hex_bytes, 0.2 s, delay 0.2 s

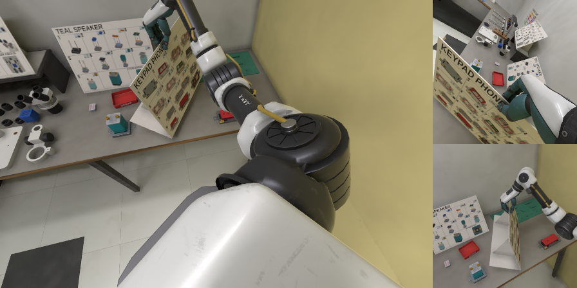R -196 357 610, 0 100 -1, -100 0 7, 0, tips 16 35 124, 19 49 124, 5 46 124, -12 44 120, -27 52 108. Base. Head -50 60. Camera 684, 0 87 50, 100 0 0

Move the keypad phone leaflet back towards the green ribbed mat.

79E73D7FC7FE807984FFF80080080080080080080180F807800800800800800800800800800800800
